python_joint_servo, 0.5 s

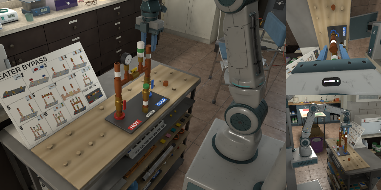R joints 6 13 -13 92 3 75 -103, 513 -131 281, 0 1 -100, -99 11 0, 39. Torso joints 430. Base. Camera 55 705 696, 41 -71 -58, -86 -51 2
arm.servo_j([0.105, 0.235, -0.218, 1.611, 0.057, 1.303, -1.798])
arm.gripper.move(0.039)
torso.move(0.430)
base.move(0.000, 0.000, 0.000)

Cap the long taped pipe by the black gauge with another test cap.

arm.servo_j([0.160, 0.240, -0.249, 1.546, 0.062, 1.361, -1.815])
